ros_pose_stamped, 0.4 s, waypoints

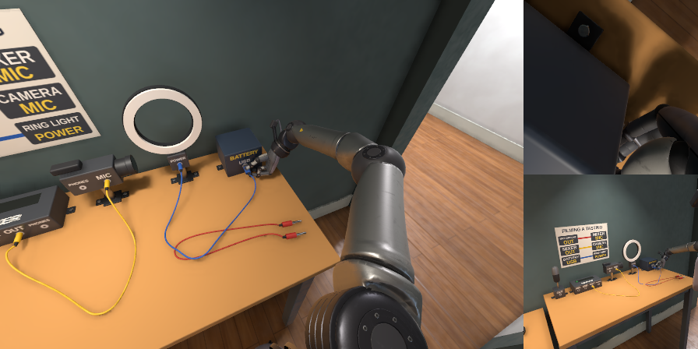R 544 -357 36, 47 86 -20, -16 -15 -98, 3, tips 8 32 104, 18 46 104, 4 48 106, -9 36 47. Base. Head -40 46. Camera 112 -55 550, 53 -45 -72, -64 -77 0
pose: {position: {x: 0.5441, y: -0.3572, z: 0.0361}, orientation: {x: -0.745, y: 0.217, z: -0.134, w: 0.616}}
gripper: {position: 0.0025}
thumb: {thumb_x: 0.0083, thumb_y: 0.0323, thumb_z: 0.1038}
index: {index_x: 0.0177, index_y: 0.0464, index_z: 0.1044}
middle: {middle_x: 0.0040, middle_y: 0.0484, middle_z: 0.1058}
ring: {ring_x: -0.0087, ring_y: 0.0358, ring_z: 0.0472}
base: {forward: 0.0000, left: 0.0000, turn_left: 0.000}
head: {pan: -0.699, tilt: 0.798}

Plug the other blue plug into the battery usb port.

pose: {position: {x: 0.5482, y: -0.3592, z: 0.0373}, orientation: {x: -0.745, y: 0.216, z: -0.137, w: 0.616}}
gripper: {position: 0.0000}
thumb: {thumb_x: 0.0155, thumb_y: 0.0635, thumb_z: 0.0866}
index: {index_x: 0.0166, index_y: 0.0313, index_z: 0.0969}
middle: {middle_x: 0.0039, middle_y: 0.0287, middle_z: 0.0939}
ring: {ring_x: -0.0087, ring_y: 0.0358, ring_z: 0.0471}
